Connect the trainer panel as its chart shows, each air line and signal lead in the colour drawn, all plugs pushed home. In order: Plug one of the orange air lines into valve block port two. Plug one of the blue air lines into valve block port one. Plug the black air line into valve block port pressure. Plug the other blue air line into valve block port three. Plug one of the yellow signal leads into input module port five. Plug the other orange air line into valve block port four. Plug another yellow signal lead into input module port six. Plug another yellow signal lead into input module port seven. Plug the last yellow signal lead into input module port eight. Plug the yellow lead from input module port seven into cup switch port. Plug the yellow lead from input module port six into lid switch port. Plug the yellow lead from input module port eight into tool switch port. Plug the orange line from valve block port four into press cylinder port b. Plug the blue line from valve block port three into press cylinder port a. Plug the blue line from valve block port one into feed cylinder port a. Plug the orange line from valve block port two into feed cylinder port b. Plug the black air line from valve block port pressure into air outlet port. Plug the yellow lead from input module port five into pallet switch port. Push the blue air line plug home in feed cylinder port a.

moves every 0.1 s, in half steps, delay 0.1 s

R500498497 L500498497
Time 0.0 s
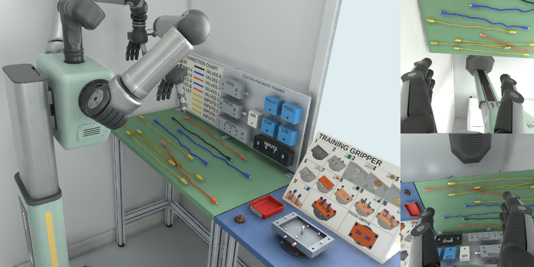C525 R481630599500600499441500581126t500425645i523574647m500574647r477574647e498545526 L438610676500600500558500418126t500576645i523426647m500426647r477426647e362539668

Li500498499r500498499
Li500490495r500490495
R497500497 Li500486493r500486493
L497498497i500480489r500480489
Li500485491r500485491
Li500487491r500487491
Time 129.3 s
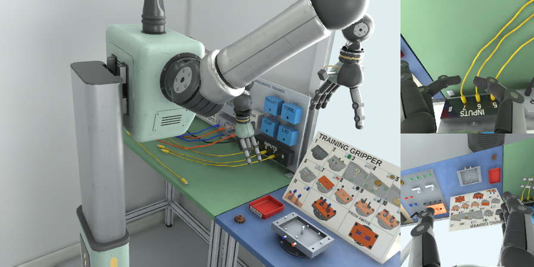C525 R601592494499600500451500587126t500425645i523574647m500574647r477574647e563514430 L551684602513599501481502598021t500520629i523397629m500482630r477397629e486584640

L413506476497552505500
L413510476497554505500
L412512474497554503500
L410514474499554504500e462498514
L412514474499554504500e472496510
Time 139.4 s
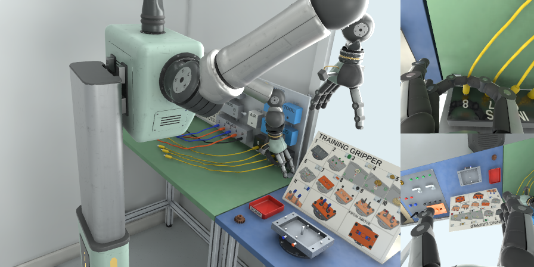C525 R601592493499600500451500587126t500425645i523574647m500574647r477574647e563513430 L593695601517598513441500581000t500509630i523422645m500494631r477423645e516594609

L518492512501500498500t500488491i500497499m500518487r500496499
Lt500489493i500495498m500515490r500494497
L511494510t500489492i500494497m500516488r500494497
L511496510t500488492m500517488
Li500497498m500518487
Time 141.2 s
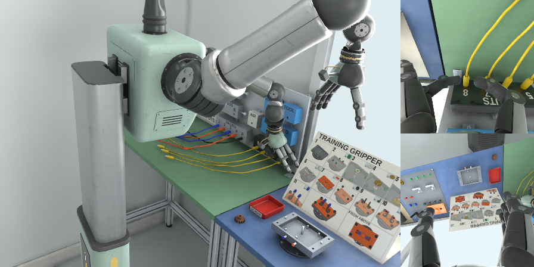C525 R601592494499600500451500587126t500425645i523574647m500574647r477574647e563514430 L589686600518597514440500580021t500521629i523401632m500482630r477398629e511588618

L402482503498482501500t500499500
L393492510499476502500e442500555
L395496518496470501500e449482549
L402498528496460501500i500497498e450482544
L405502538494450502500e449482541
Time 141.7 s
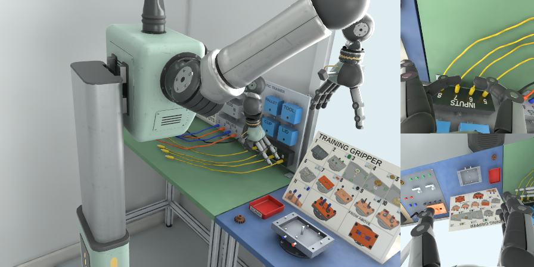C525 R601592494499600500451500587126t500425645i523574647m500574647r477574647e563514430 L560683604514598516421502561020t500520629i523401633m500482630r477398629e495586633

L407504541494446502500i500496496e448484537
L409504541494446502500e445482535
L409504541496446499500i500498498e439484535
L410502543496444499500e432492533
L407504541494444502500e425500530
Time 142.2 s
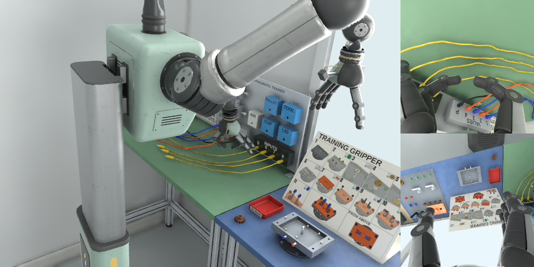C525 R601592494499600500451500587126t500425645i523574647m500574647r477574647e563514430 L538684614507598516402504518020t500520629i523398629m500482630r477398629e478581644

L409506541494446502500e422500527
L410508543496446499500
L411510540497446497500
L409514541497444497500
L411516540497446497500
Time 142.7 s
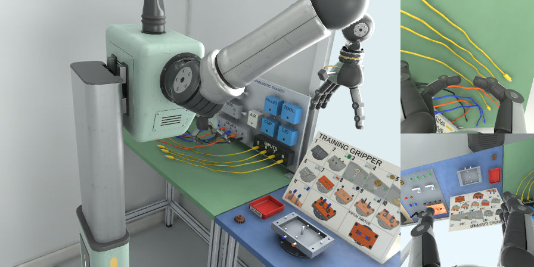C525 R601592494499600500451500587126t500425645i523574647m500574647r477574647e563514430 L511687627500599513408506460020t500520629i523397629m500482630r477398629e453582650

L411516540497446497500
L411516538497446497500
L413522538497450497500
L420526536497458497500
L430534531499470498500
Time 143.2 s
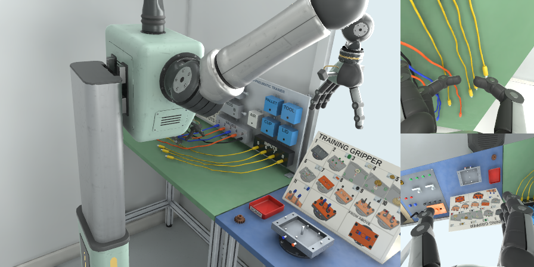C525 R601592494499600500451500587126t500425645i523574647m500574647r477574647e563514430 L489692637498599510435506425020t500520629i523397629m500482630r477398629e429580648

L441538526499482498500
L457532518499490498500
L474522511
L488510503500498500500
L496502499
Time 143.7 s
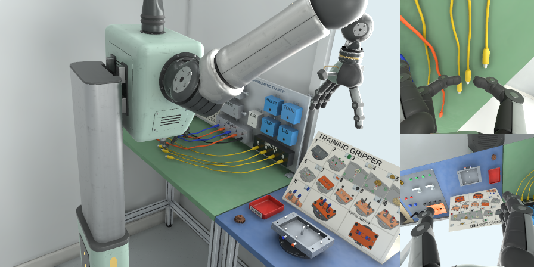C525 R601592494499600500451500587126t500425645i523574647m500574647r477574647e563514430 L477701643498600509445507417020t500520629i523397629m500482630r477398629e422580647

hold
hold
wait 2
L499498496
L501498496
hold
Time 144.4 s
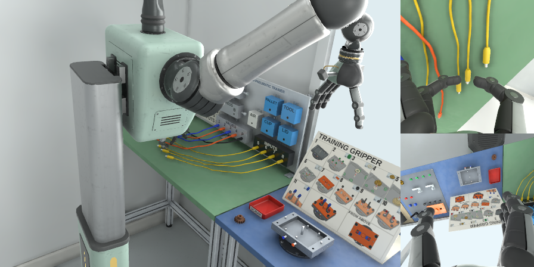C525 R601592494499600500451500587126t500425645i523574647m500574647r477574647e563514430 L477701643498600509446506416020t500520629i523397629m500482630r477398629e422580647

hold
hold
L498512501500496500500
L496526501500494500500
L496532501500494500500
L499532502502494499500
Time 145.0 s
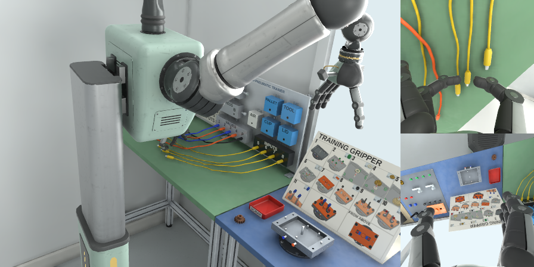C525 R601592494499600500451500587126t500425645i523574647m500574647r477574647e563514430 L477705643497600509448506415020t500520629i523397629m500482630r477398629e424582647

L499528502
L498522499
L499516498
L499512496
L499510496
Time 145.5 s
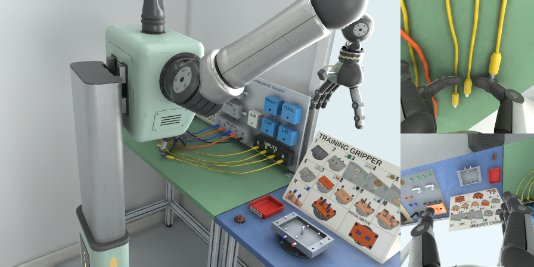C525 R601592494499600500451500587126t500425645i523574647m500574647r477574647e563513430 L476711644497599510450507414020t500520628i523397629m500482630r477398629e427585647

hold
L499510498498500501500m500501502
hold
Lt500501502
Lm500501503
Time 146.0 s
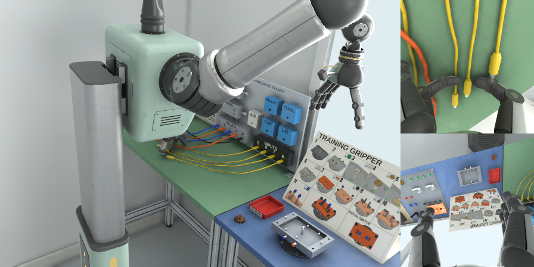C525 R601592494499600500451500587126t500425645i523574647m500574647r477574647e563514430 L476711644498600510450507414020t500520628i523397629m500481629r477398629e427585647

hold
Lt500498502m500499502
Lt500496501m500498501
hold
Lt500497501
